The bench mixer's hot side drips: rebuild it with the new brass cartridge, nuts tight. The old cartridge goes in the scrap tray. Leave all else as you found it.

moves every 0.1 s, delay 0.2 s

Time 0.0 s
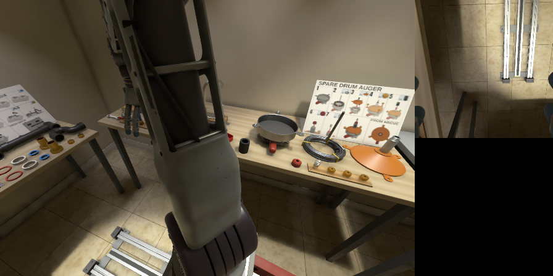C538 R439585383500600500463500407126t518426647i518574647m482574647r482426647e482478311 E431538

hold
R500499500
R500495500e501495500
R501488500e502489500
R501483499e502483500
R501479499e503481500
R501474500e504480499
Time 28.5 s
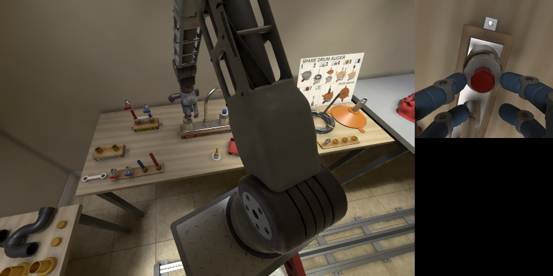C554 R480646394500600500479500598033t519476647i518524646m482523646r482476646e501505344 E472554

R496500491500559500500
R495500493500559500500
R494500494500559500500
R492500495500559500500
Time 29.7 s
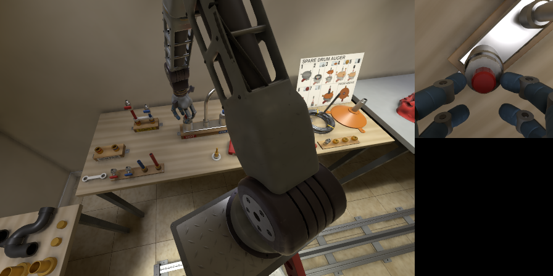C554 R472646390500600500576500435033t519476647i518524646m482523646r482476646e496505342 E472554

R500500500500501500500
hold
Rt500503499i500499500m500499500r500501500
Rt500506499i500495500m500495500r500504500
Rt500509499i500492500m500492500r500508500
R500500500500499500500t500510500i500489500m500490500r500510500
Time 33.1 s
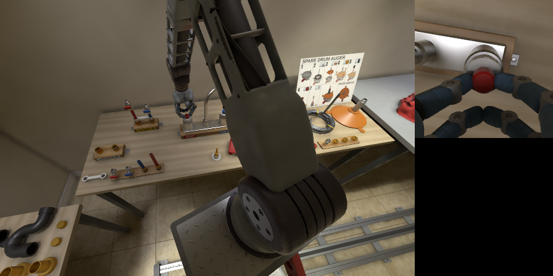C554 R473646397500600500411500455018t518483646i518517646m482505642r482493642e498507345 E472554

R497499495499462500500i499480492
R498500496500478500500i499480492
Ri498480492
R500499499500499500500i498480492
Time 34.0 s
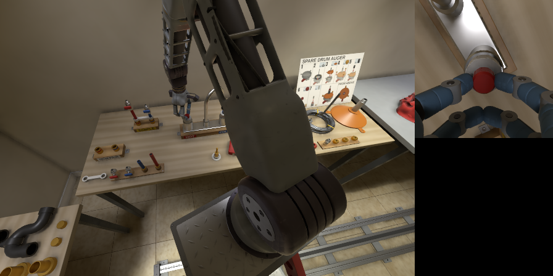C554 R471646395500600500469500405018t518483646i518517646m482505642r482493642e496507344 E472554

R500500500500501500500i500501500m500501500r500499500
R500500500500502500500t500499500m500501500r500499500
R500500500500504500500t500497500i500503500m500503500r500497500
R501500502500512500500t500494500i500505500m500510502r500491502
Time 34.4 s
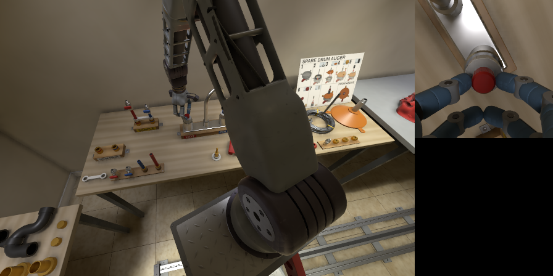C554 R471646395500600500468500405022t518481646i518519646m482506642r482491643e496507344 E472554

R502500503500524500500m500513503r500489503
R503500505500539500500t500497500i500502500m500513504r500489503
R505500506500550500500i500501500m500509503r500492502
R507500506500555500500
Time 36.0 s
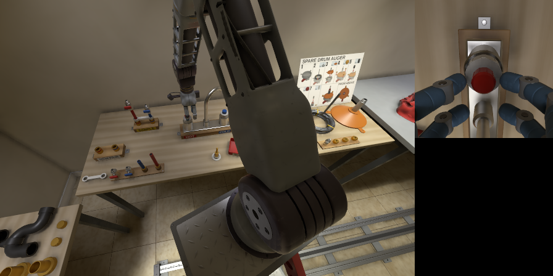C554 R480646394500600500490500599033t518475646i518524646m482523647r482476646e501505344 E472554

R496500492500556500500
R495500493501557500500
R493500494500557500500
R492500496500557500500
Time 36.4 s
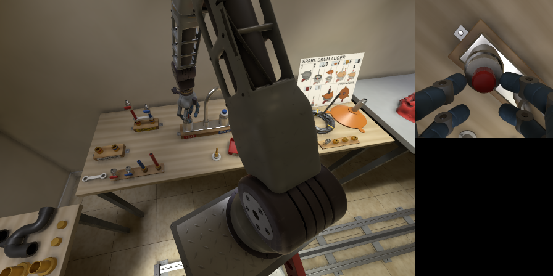C554 R478646390500600500574500568033t518475646i518524646m482523647r482476646e500503342 E472554

R492500498500555500500
R493500499500548500500
R494500500500537500500
R496500500500521500500
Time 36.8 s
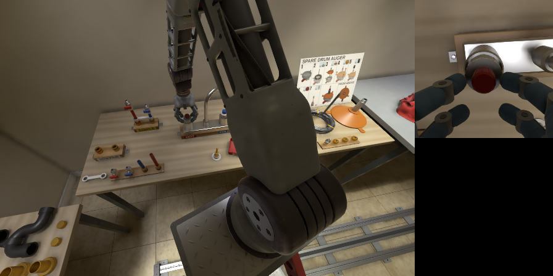C554 R475646389500600500600500504033t518475646i518524646m482523647r482476646e498503342 E472554

R499500500500508500500
hold
hold
R500500500500499500500t500501500i500499500m500498500r500502500
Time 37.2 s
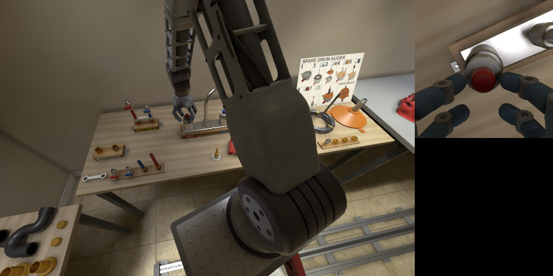C554 R474646389500600500597500478033t518475646i518524646m482523647r482476646e497504342 E472554

Rt500505500i500495500m500495500r500505500
R500500500500499500500t500508500i500492500m500491500r500508500
R500500500500498500500t500510500i500489500m500495500r500510500
Rt500505500i500495500m500495500r500505500
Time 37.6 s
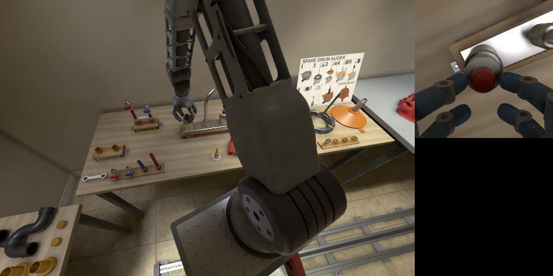C554 R474646389500600500598500478028t518478646i518522647m482521647r482479647e497504342 E472554

R500500500500497500500t500499500i500501500m500495500r500505500
R502500500500488500500t500506497i500491496m500492497r500506497
R504500500500476500500t500512495i500482493m500485494r500513494
R506500501500461500500t500516493i500476489m500481490r500518490
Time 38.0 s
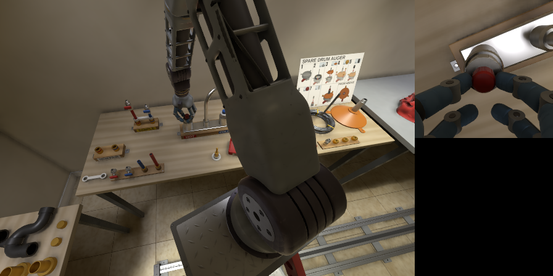C554 R474646389500600500599500483022t518481647i518519647m482514647r482486647e497504342 E472554

R508500502500450500500i500477490m500486493r500514493
R508500503500444500500t500515494i500477490
R508499505500443500500
R506499507500443500500
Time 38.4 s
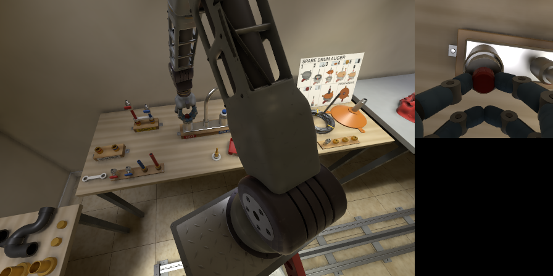C554 R477646389500600500591500542018t518483646i518517646m482505643r482494642e499503342 E472554

R505500508500443500500
R503500508500443500500
R501499509500443500500
R499499509500443500500
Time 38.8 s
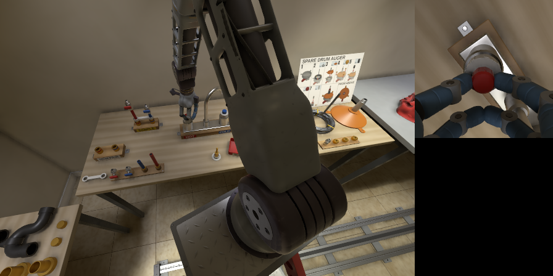C554 R480646392500600500531500595018t519483646i518517646m482505643r482494642e501504343 E472554

R498500508500443500500
R496500508500443500500
R494499507500443500500
R493499505500443500500
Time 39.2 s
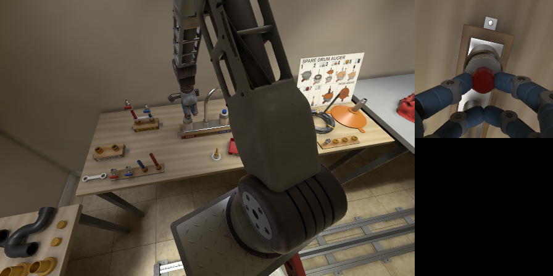C554 R479646396500600500451500587018t519483646i518517646m482505643r482494642e501505345 E472554

R492499504500443500500
R491500502499443500500
R491499501499443500500
R491499499500443500500
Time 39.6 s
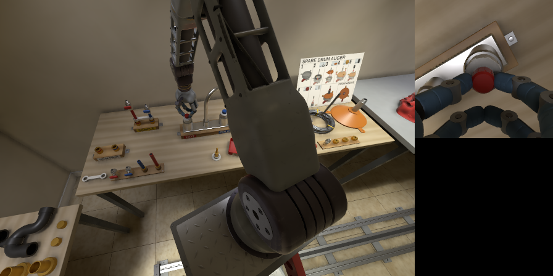C554 R476646398500600500401500512018t519483646i518517646m482505643r482494642e499507345 E472554

R491499497500443500500
R493499494500443500500
R494499493500444500500
R496498494500452500500
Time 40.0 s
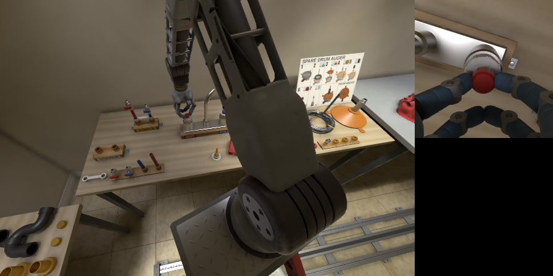C554 R472646397500600500418500443018t518483646i518517646m482505643r482494642e497507345 E472554

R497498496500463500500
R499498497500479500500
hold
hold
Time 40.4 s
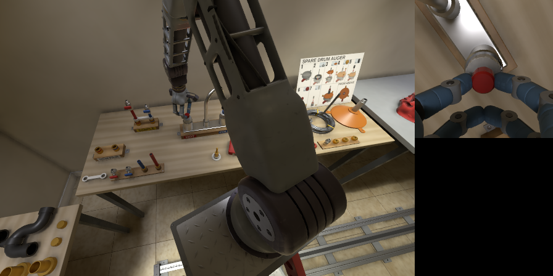C554 R471645395500600500467500406018t518483646i518517646m482505643r482494642e496506343 E472554

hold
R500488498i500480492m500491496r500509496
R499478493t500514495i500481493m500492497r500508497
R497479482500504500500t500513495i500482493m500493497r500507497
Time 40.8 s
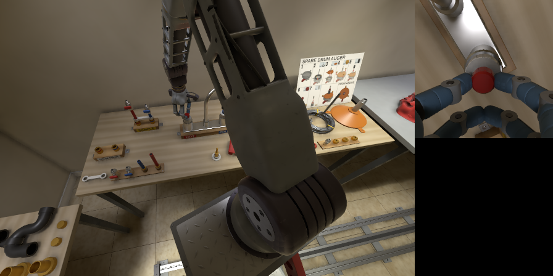C554 R471643394500600500469500405018t518483646i518517646m482505643r482494642e497505342 E472554

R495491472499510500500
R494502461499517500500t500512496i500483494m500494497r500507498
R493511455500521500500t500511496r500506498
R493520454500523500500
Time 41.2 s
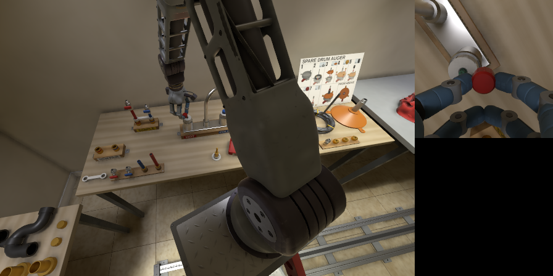C554 R469638386500600500460500408017t518483646i518517646m482506643r482494643e497499337 E472554

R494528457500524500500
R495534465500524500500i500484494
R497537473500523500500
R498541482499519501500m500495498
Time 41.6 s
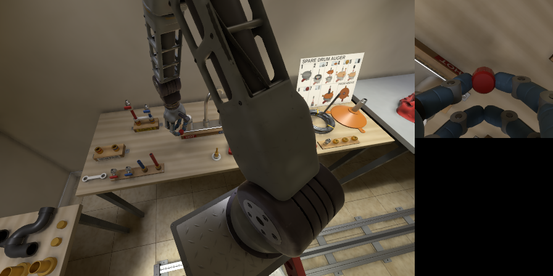C554 R466647367500600500432500427018t518483647i518517647m482506643r482494643e491498332 E472554

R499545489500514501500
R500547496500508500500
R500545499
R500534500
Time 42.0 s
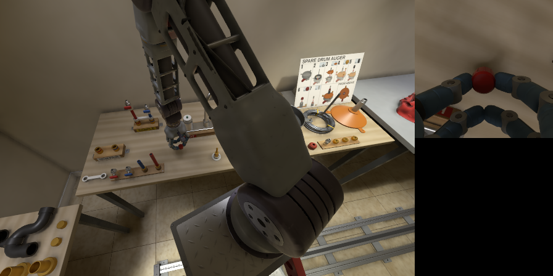C554 R466668360500600500415500447018t518483647i518517647m482506643r482494643e481513339 E472554

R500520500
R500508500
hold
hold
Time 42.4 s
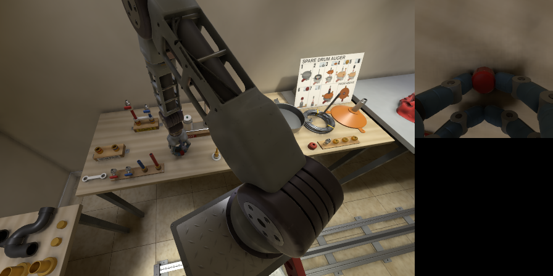C554 R466678360500600500415500447018t518483647i518517647m482506643r482494643e478522343 E472554

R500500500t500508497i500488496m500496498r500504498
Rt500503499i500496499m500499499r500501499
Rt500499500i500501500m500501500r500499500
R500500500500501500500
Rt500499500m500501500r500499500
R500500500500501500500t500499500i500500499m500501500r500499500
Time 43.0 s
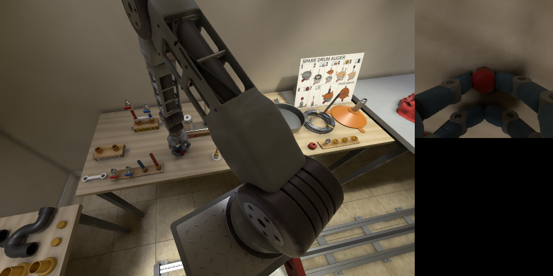C554 R466678360500600500415500447020t518482647i518518647m482507644r482493643e477522344 E472554

Rt500497500i500503500m500503500r500497500
R500497500t500493499i500507499m500510501r500490501
R500485500t500491499i500510500m500516502r500484502
R500470500t500491500i500509500m500517503r500483503
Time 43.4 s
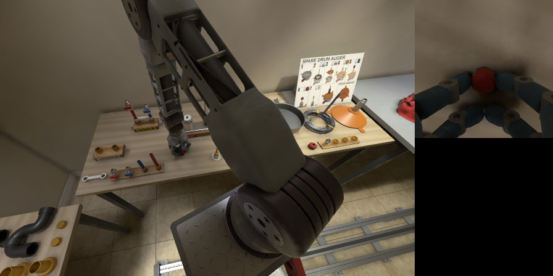C554 R466678360500600500415500448023t518480647i518519647m482508644r482492643e477522344 E472554

R501457501t500496500i500505500m500513502r500487502
R501450504500501500500
R503451509500504500500
R504455516500507500500
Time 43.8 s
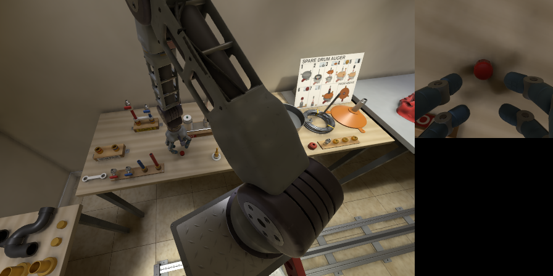C554 R466664361500600500414500448042t518471646i518529646m482526646r482474646e483508337 E472554

R507460526499511500500m500501500
R509464534500515500500r500499500
R512472542500516499500
R513479545500516499500
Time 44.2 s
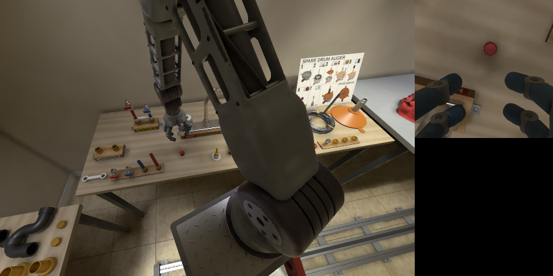C554 R468647367499600500410500457042t518471646i518529646m482528647r482472646e491499333 E472554

R512490545500513500500
R511500540500510500500
R507515528
R504526516
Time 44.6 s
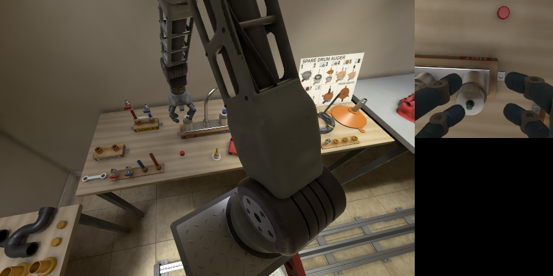C554 R473638385500600500403500478042t518471646i518529646m482529647r482471646e498498336 E472554

R501531506
R501528502
R500517500
R500507500
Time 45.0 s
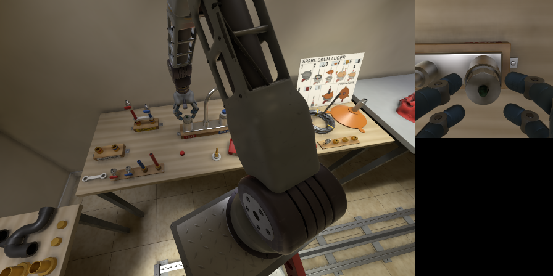C554 R475647393500600499402500482042t518471646i518529646m482529647r482471646e498506344 E472554

hold
hold
Rt500503500i500497500m500497500r500503500
R500499500500501500500t500504500i500496500m500495500r500504500
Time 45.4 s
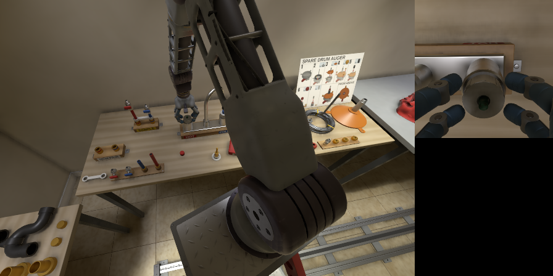C554 R475652393500600500402500482042t518471646i518529646m482529647r482471646e497509346 E472554

Rt500504500i500496500r500504500
R500500500500501500500t500504500i500496500m500495500r500504500
Rt500504500i500496500m500495500r500504500
R500500500500501500500t500504500i500496500m500495500r500504500
Rt500504500i500496500m500495500r500504500
